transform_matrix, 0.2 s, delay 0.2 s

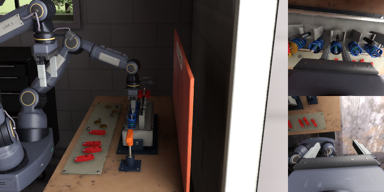R 309 -275 437, 0 0 -100, 0 -100 0, 110. L 556 238 131, 0 0 -100, 0 -100 0, 35. Base. Camera 672 -1368 738, -4 95 -32, 100 4 -1
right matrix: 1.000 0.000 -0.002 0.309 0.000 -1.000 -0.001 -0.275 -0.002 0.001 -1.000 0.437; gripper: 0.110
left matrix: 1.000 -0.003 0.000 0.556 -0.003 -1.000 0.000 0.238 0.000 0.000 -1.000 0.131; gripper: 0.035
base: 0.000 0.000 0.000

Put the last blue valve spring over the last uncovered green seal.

right matrix: 1.000 0.000 -0.001 0.309 0.000 -1.000 -0.001 -0.275 -0.001 0.001 -1.000 0.437
left matrix: 1.000 -0.004 0.001 0.556 -0.004 -1.000 0.000 0.238 0.001 0.000 -1.000 0.131; gripper: 0.050
